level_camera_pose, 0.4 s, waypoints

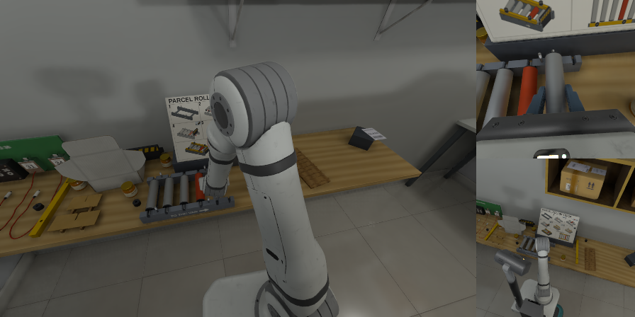R -108 604 521, -15 69 70, 98 0 22, 36. Base. Head -9 43. Camera 692, 0 68 74, 100 0 0
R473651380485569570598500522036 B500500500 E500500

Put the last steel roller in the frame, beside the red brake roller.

R473653380485569570598500522000
